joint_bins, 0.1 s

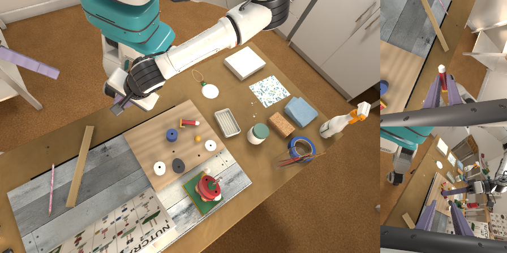R joints 113 18 -118 76 -10 64 40, 445 73 329, -35 70 -62, 31 71 63, 40. L joints -44 117 33 115 -48 54 30, 387 219 211, -3 -49 -87, 8 -87 49, 16. Torso joints 357. Base. Camera 635 518 801, -43 -9 -90, -43 90 11

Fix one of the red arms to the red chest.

128 128 128 128 128 128 128 80 117 134 140 116 143 139 100 0 128 128 128 128
